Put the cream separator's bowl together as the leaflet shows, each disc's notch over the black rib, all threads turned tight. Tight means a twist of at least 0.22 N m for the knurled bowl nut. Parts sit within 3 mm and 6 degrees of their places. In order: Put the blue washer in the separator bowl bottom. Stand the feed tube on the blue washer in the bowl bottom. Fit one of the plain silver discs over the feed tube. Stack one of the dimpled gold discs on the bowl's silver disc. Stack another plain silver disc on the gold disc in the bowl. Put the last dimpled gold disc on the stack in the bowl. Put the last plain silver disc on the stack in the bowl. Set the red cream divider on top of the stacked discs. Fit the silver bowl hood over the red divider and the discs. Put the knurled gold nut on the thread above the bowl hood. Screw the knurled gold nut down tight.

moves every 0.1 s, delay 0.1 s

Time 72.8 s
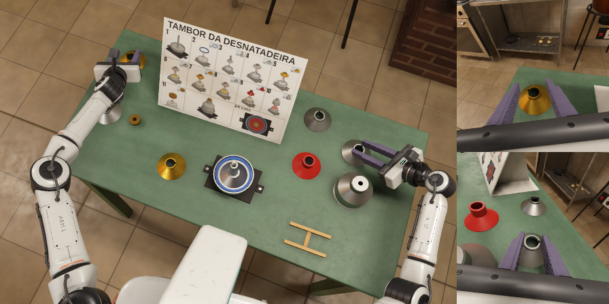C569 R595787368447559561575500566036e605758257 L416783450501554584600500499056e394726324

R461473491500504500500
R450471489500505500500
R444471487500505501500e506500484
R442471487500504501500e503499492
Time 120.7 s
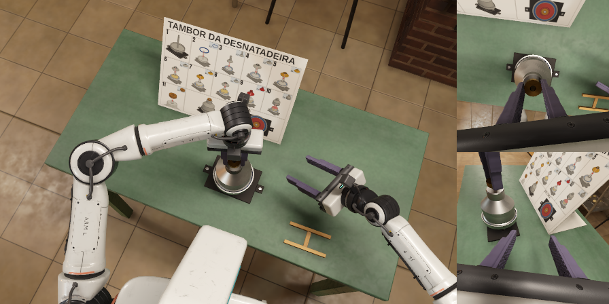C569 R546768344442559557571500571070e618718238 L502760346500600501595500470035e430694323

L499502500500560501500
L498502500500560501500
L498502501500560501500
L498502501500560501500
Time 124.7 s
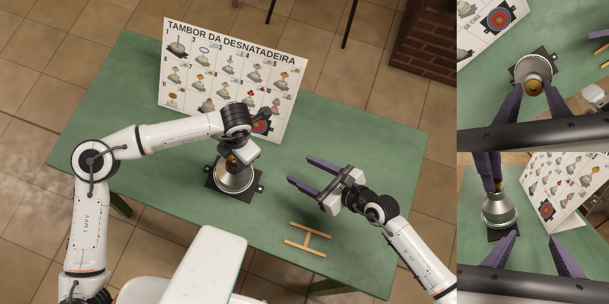C569 R546768344442559557571501571070e618718238 L501761346500600501583501444045e430695323

L500500500500440499500
L500500501500440499500
L500500500500441500500
L500500500500441500500e504487493
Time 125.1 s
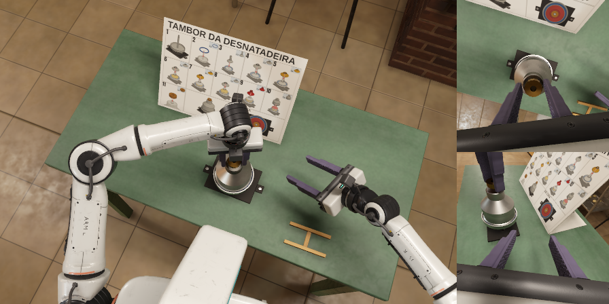C569 R546768344442559557571500571070e618718238 L501761346500600500596500529045e430691322

L500500500500441500500
L500500500500441500500
L500500500500442500500
L500499500500451500500
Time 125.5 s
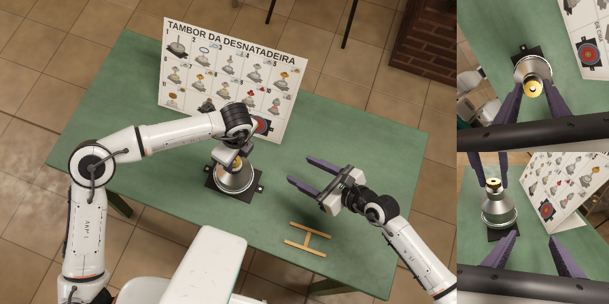C569 R546768344442559557571500571070e618718238 L501761346500600500538500592045e432686319

L500500500500464500500
L500500500500480500500
hold
hold
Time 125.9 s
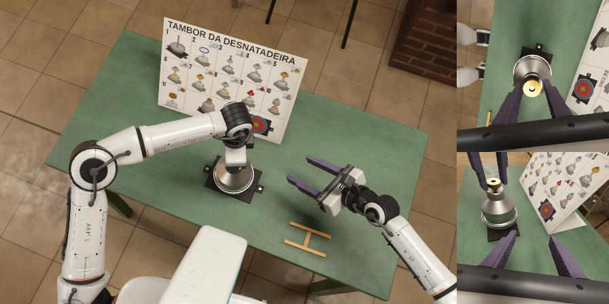C569 R546768344442559557571500571070e618718238 L501761346500600500494500600045e433684318

hold
L500500500500501500460
L500500500500500500460
L500500500500500500460
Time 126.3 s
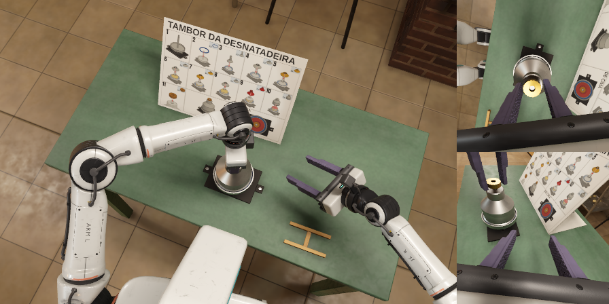C569 R546768344442559557571500571070e618718238 L501761346500600500494500600036e433684318

L500500501501500500464
hold
hold
L500500501500507500500
L500500501500518500500
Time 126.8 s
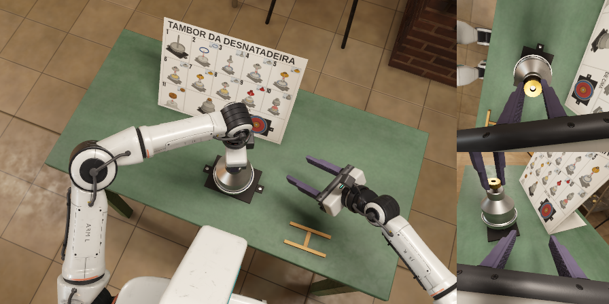C569 R546768344442559557571500571070e618718238 L501761346499600500496500600035e433684318

L500500501500533500500
L500500501500548500500
L500500501500556500500
L500500501500559500500
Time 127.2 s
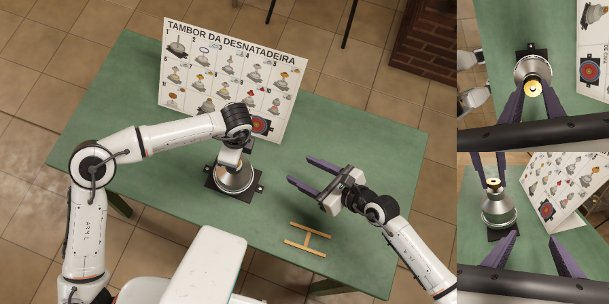C569 R546768344442559557571500571070e618718238 L501761346500600500550500587035e431688320

L500500501500559500500
L500500501500559500500e498508504
L500500500500559500500
L499500500500560500500
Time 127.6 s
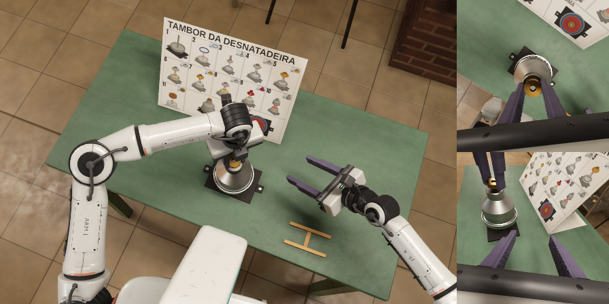C569 R546768344442559557571500571070e618718238 L501761346500600500599500516035e430693322

L499500500500560501500
L499500500500559501500
L499500500500559501500
L499500501500560501500
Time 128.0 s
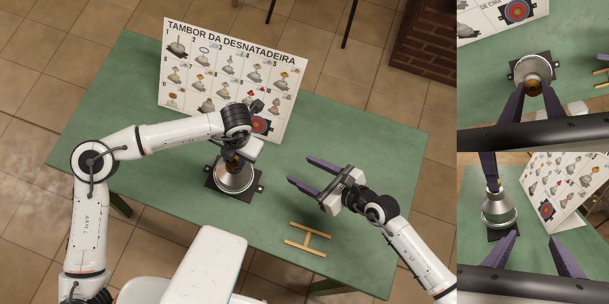C569 R546768344442559557571501571070e618718238 L502761346500600500575500434035e430697324

L498500501500560501500e499506502
L498500501500559501500
L498500501500559501500
L498500501500559501500
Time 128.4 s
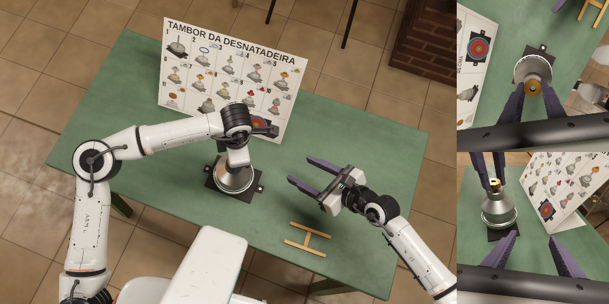C569 R546768344442559557571501571070e618718238 L502761346500600500495500400035e430701326

L498500501500559501500
L498500502500560500500
L498500502500560501500
L498500502501559501500e501502501
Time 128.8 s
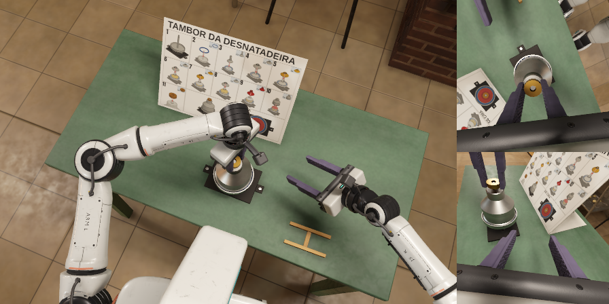C569 R546768344442559557571500571070e618718238 L502761346500600500419500441035e430704327

L499500502501559500500
L499500502501559501500
L499500502501559501500
L499500502501560500500
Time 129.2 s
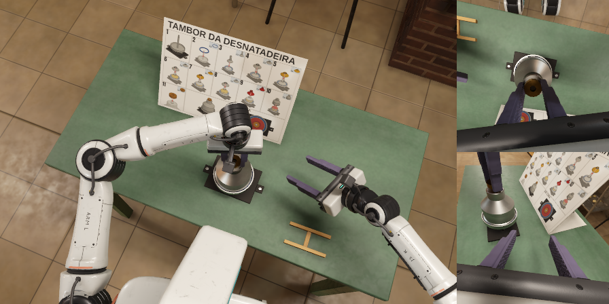C569 R546768344442559557571500571070e618718238 L501762346500600500403500525035e430706327

L499500502501553500500
L499500502501540501500
L500500502501525501511
L500500502500511500500
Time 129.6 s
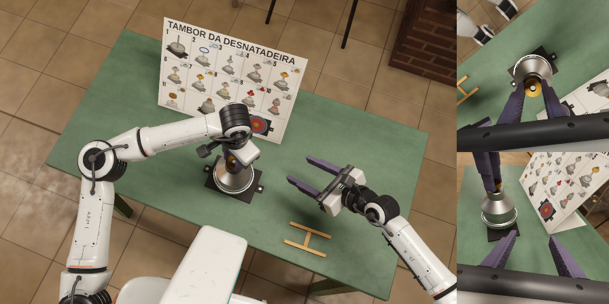C569 R546768344442559557571500571070e618718238 L501762346500600500442500582035e430708328

L500500502501503500500
hold
hold
hold
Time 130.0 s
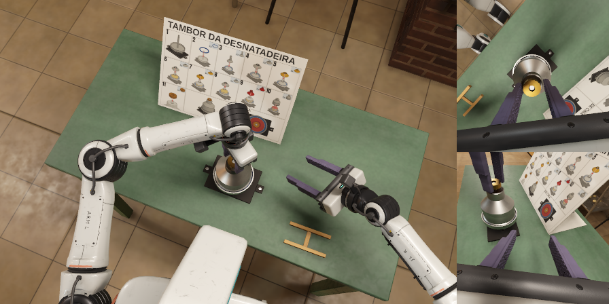C569 R546768344442559557571500571070e618718238 L501762347500600501447499585046e430708328

L500500499500492500500
L500500500500480500500
L500500500500465500500
L501499500500451500500e500493498
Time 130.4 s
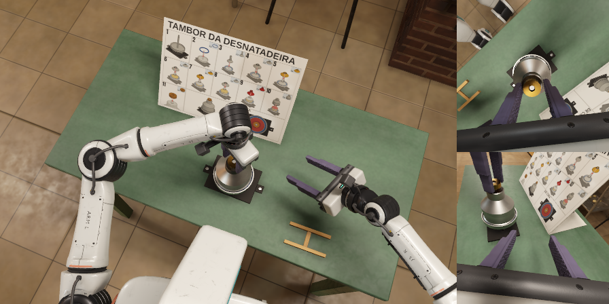C569 R546768344442559557571500571070e618718238 L501762347500600501431499572046e430707327

L501499500500443499500
L500500499500441499500
L499500500500441500500
L500500500500441500500
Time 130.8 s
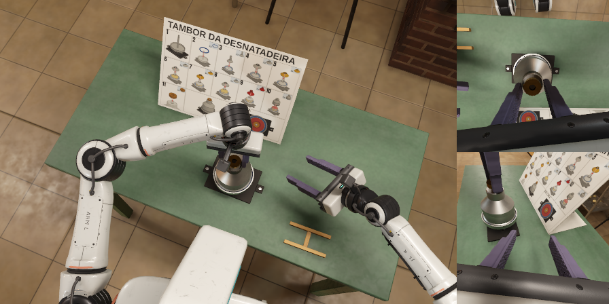C569 R546768344442559557571500571070e618718238 L501761346500600501400500496046e430705327

L500500500500440499500
L500500500500440499500e498490497
L500500500500441499500
L500500500500441500500
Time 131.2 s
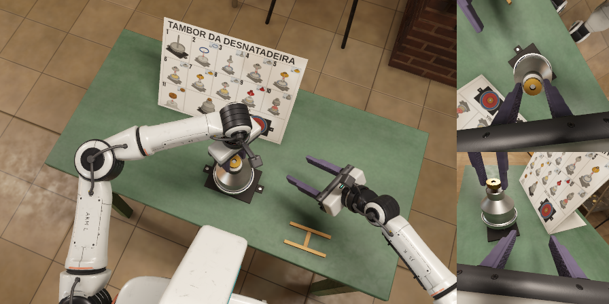C569 R546768344442559557571500571070e618718238 L501761347500600501440500420046e429701326

L500500500500441500500
L500500500500440499500
L500499499500440499500
L500499500500441500500
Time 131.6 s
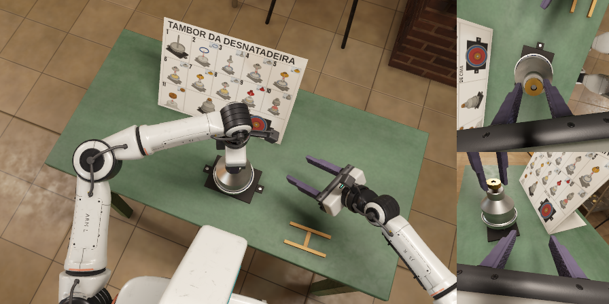C569 R546768344442559557571500571070e618718238 L501761346500600500525500403046e429698325

L501500500500441500500
L500500500500441500500
L500500500500441500500e500488495
L500500500501440500500
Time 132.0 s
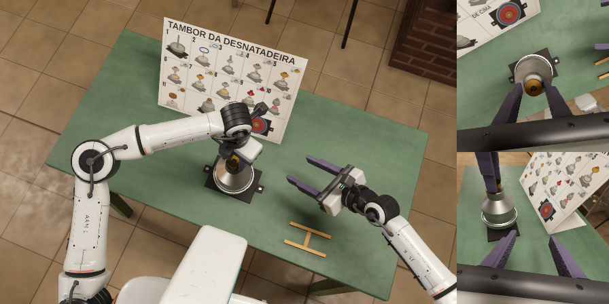C569 R546768344442559557571500571070e618718238 L501761346500600500591500458046e430695323

L500499500501440500500
L500500500500441499500
L500500500500441499500
L500500500500441500500
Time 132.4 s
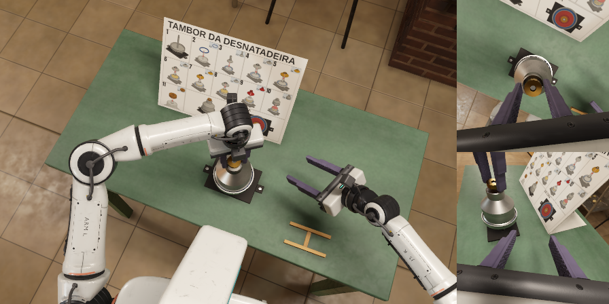C569 R546768344442559557571500571070e618718238 L501761346500600500590500544046e430690321

L500500500500441500500
L500500500500440500500
L500500500500446500500e504488492
L500499500500458500500
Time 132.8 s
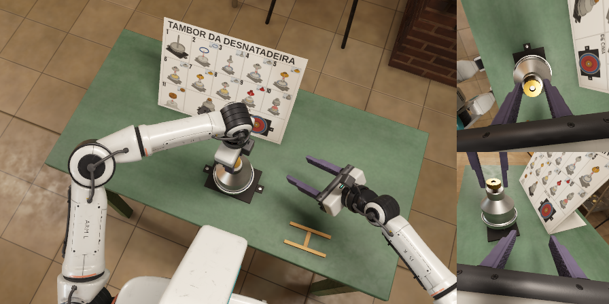C569 R546768344442559557571500571070e618718238 L501761346500600500523500597046e432686319

L500499500500473500500
L500500500500488500500
L500501500500497500500
hold
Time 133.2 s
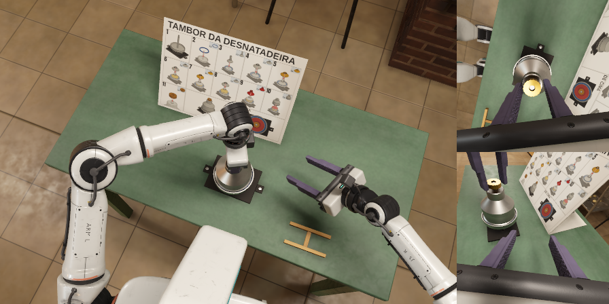C569 R546768344442559557571500571070e618718238 L501761347500600501489499599046e433684318

hold
L500500500500500500460
L500500500500500500460
L500500500500500500460
hold
L500500500500500500460
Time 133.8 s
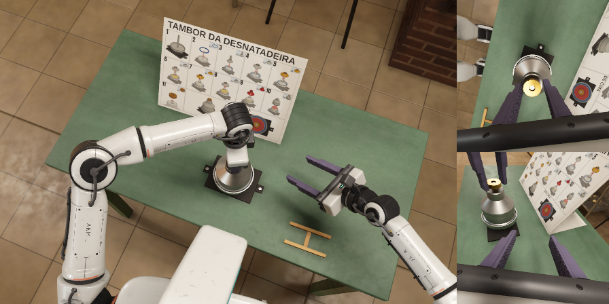C569 R546768344442559557571500571070e618718238 L501761346500600500489500599035e433684318

L499500501500500500490
L499500501500507500490
L499500501500520500490
L499500501500536500500
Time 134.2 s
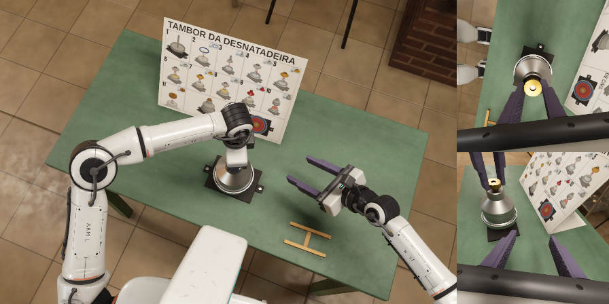C569 R546768344442559557571500571070e618718238 L501761346500600500503500600035e432685318

L499500501500549500500
L499500501500557500500
L499500501500559500500
L499500501500559500500
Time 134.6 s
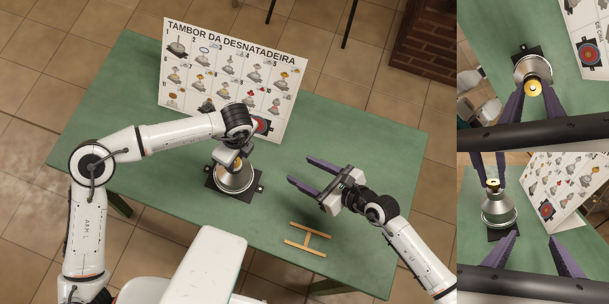C569 R546768344442559557571501571070e618718238 L501761346500600500574500568035e431690321

L499500501500559500500
L499500501500559501500
L499500501500559501500e499507503
L499500501500560500500
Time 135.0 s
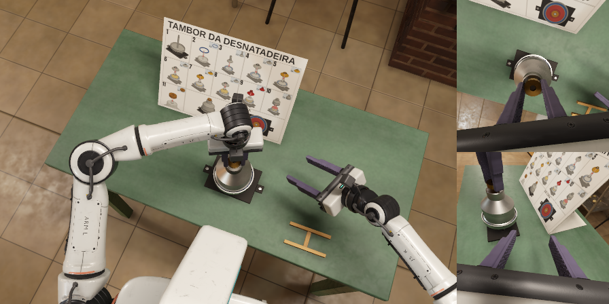C569 R546768344442559557571500571070e618718238 L501761346500600500599500486035e430694323

L499500501500560501500
L499500501500559501500
L499500501500559501500
L499500501500559501500
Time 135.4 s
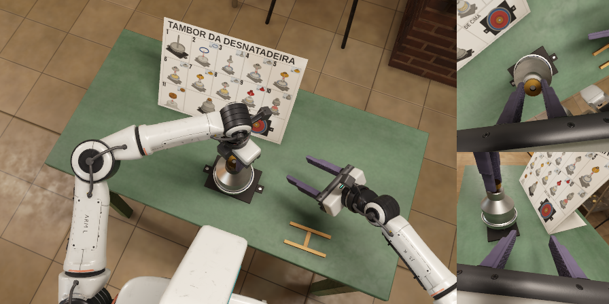C569 R546768344442559557571500571070e618718238 L502761346500600500551500414035e430698325

L499499501500560501500
L499499501500560500500
L499499501500559500500e499504501
L499499501501559500500
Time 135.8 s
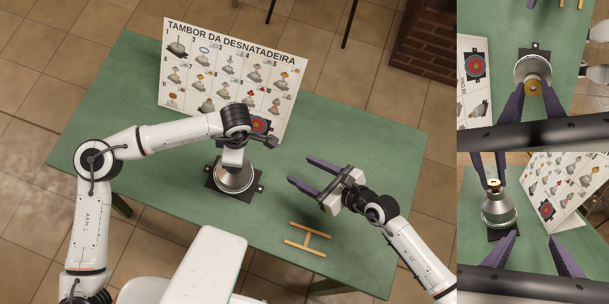C569 R546768344442559557571501571070e618718238 L502762346500600500465500406034e429702326

L499499501501559500500
L499499502500560501500
L499499502501560501500
L499499502501559500500
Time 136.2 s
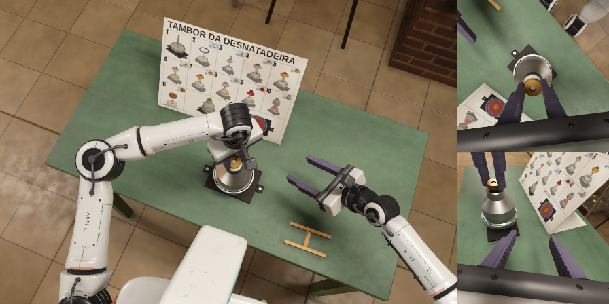C569 R546768344442559557571500571070e618718238 L501762346500600500405500468035e430705327

L499499502500559500500
L499499502500559500500
L499499502501559500500
L499499502501554500500e499500500
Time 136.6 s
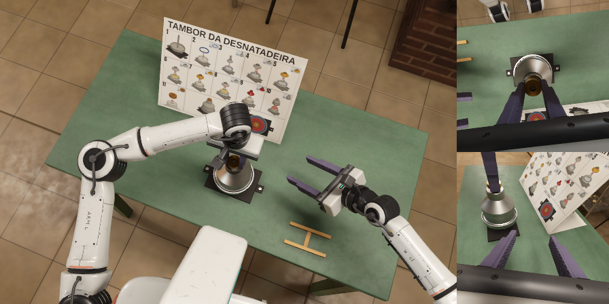C569 R546768344442559557571500571070e618718238 L501762346500600500415500553034e430707327

L499499502501543500500
L499499502501528500511
L499499502500512500500
hold
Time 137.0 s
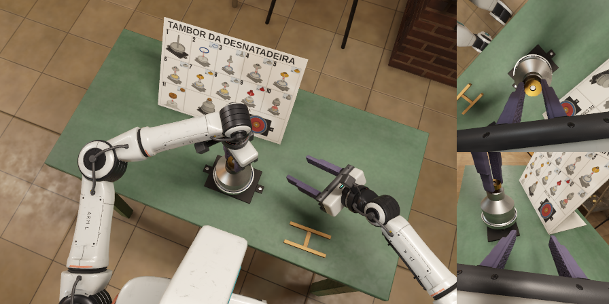C569 R546768344442559557571500571070e618718238 L501762346500600500447500585035e430708328

hold
L500500500
hold
L501500499500493500500
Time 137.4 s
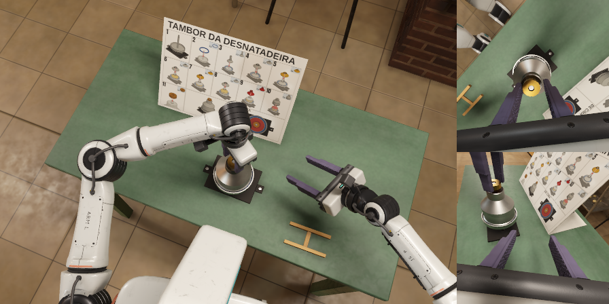C569 R546768344442559557571500571070e618718238 L501761347500600500446500584045e430708328

L501500500500480500500
L500500500500465500500
L500500499500451500500
L500500499500443500500
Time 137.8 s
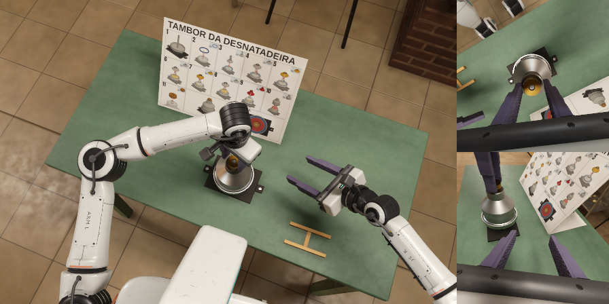C569 R546768344442559557571500571070e618718238 L501762346500600500413500549045e430707327

L500500500500441500500
L500500501500441500500
L500500500500441500500
L500500500500440500500e500492498
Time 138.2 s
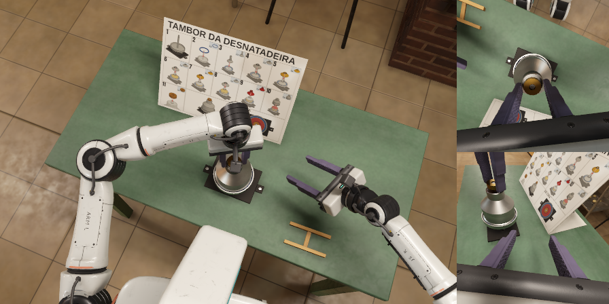C569 R546768344442559557571500571070e618718238 L501762346499600500407500464045e430705327

L500500500501440500500
L500499500501441499500
L500500499500441499500
L500500500500440500500
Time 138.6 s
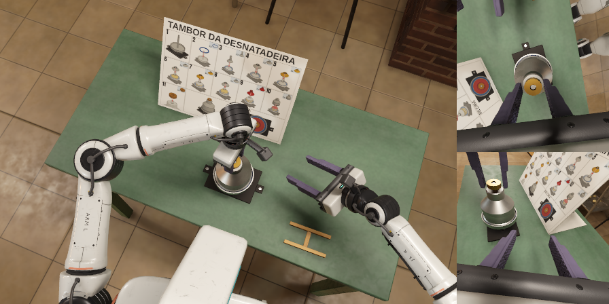C569 R546768344442559557571500571070e618718238 L501762346500600501470500405045e429702326

L501500500500441500500e500490496
L500500500500441499500
L499500500500441499500
L500500500500440500500
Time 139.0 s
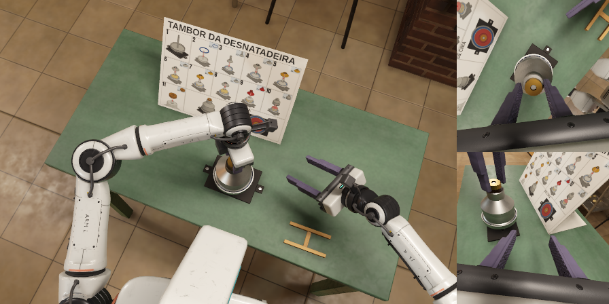C569 R546768344442559557571500571070e618718238 L501762346500600500555500416045e429698325

L500500500500440500500
L501499500501441500500
L500500500500441500500
L500500500500441500500e501489495
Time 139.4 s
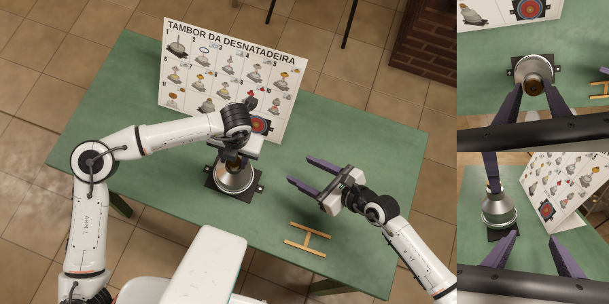C569 R546768344442559557571500571070e618718238 L501761346500600500600501490045e430695323

L500500500500441500500
L500500500500440500500
L500500500500440499500
L500500500501441500500
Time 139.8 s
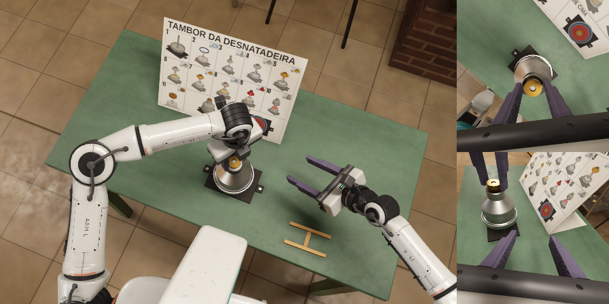C569 R546768344442559557571500571070e618718238 L501762346500600500570500571045e431690321

L500500500500441500500
L500500500500447500500e504487492
L500500500500457500500
L500499500500472500500
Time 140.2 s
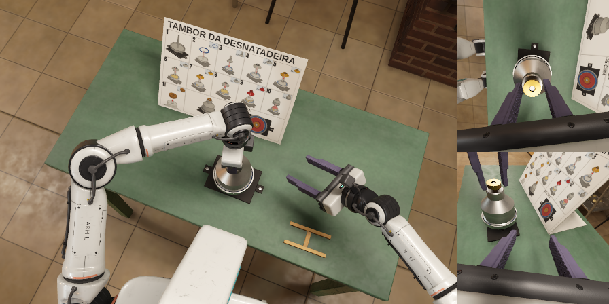C569 R546768344442559557571501571070e618718238 L501762346500600501500499600045e432685318

L500499500500488500500
L500500500500497500500
hold
hold
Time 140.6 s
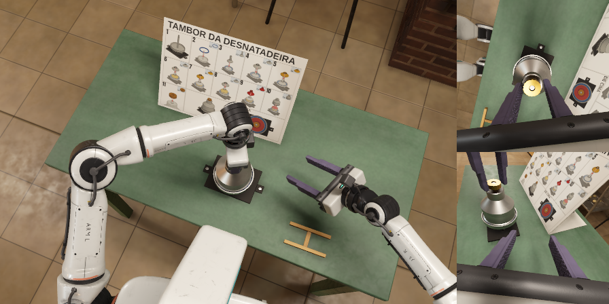C569 R546768344442559557571500571070e618718238 L501761346500600501488499599045e433684318

L500501500500501500460
L500501500500500500460
L500500500500500500460
hold
L499499501500500500465
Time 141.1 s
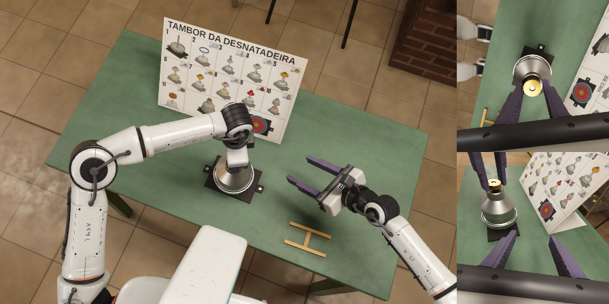C569 R546768344442559557571500571070e618718238 L501762346500600500489500599035e433684318

hold
L500499501501507500500
L500499501500521500500
L500500501500536500500
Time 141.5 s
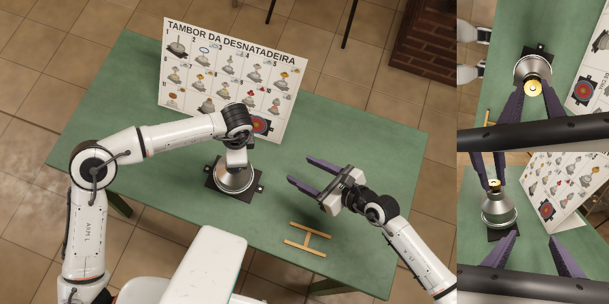C569 R546768344442559557571500571070e618718238 L501762346500600500503500600035e432685318

L500500501500549500500
L499500501500557500500
L499500501500559500500
L499500501500559500500
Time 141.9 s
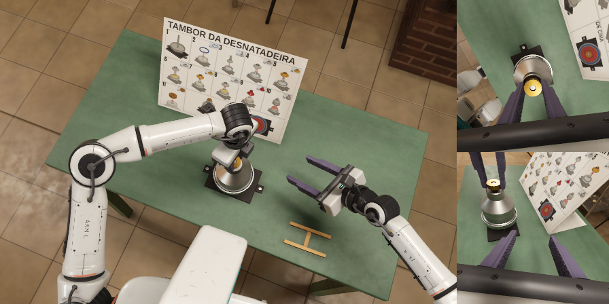C569 R546768344442559557571500571070e618718238 L501762346500600500574500568035e431690321

L499500501500559500500
L500500500500560500500
L500500500500560500500
L499499500500559500500
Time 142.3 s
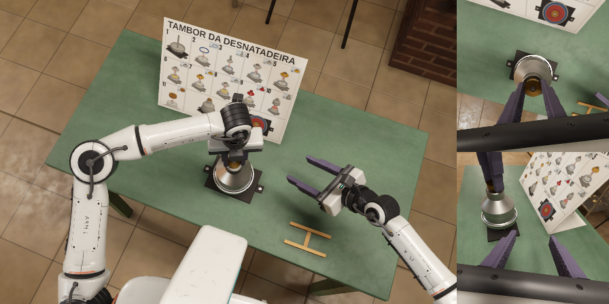C569 R546768344442559557571501571070e618718238 L502762346500600500599500485035e430695324

L499499500500559500500e498505502
L499499500500560501500
L498499500500560501500
L498499500500559501500
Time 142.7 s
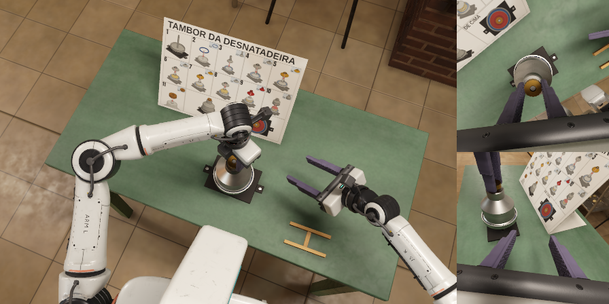C569 R546768344442559557571501571070e618718238 L502762346500600500551500414035e430698325

L498499501500559501500
L498499501500559501500
L498499501500559501500
L498499501500560501500
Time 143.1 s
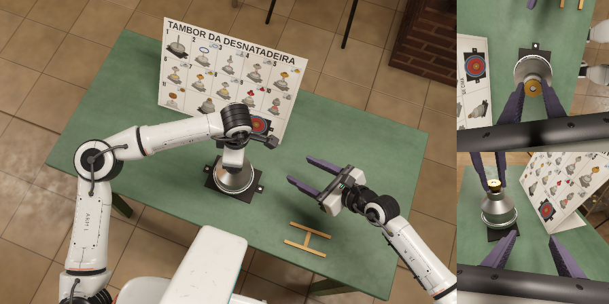C569 R546768344442559557571500571070e618718238 L502762346500600500465500406035e430702326

L498499502500560500500
L498499502500559500500e499503501
L498499502501559501500
L498499503501559501500
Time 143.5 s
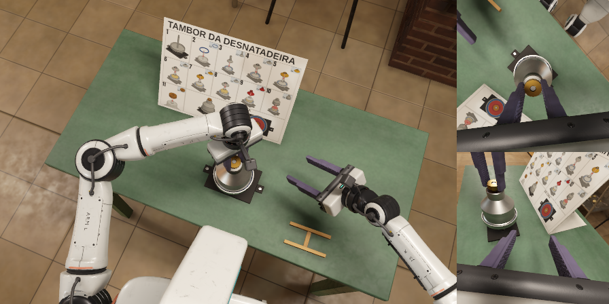C569 R546768344442559557571500571070e618718238 L502762346500600500405500468035e430705327

L499499503501559500500
L499499503501559500500
L499499503501560500500
L499499503501554500500
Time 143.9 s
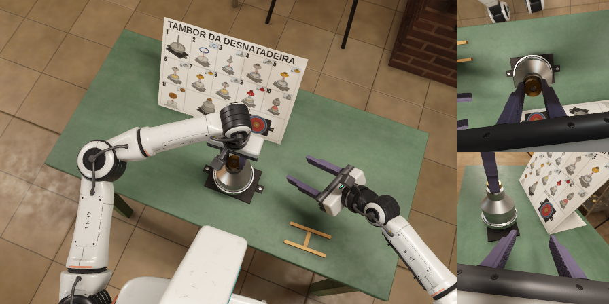C569 R546768344442559557571500571070e618718238 L501762346500600500416500554035e430707328

L500499503501543500500
L500499502501528500511
L500499502501512500500
hold
